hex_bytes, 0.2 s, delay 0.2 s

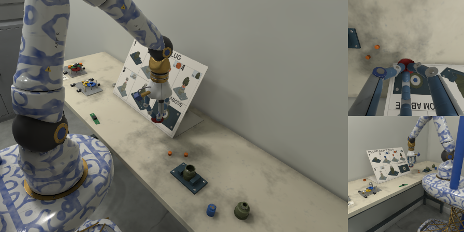R -16 509 671, 1 100 -1, -27 1 96, 8, tips 0 -11 147, 11 6 146, -10 6 147. Base. Camera 612, 5 60 80, 100 -9 0

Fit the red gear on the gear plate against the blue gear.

9C1A547ED7FB7F58D6FFF800800800800800800800800800800800800
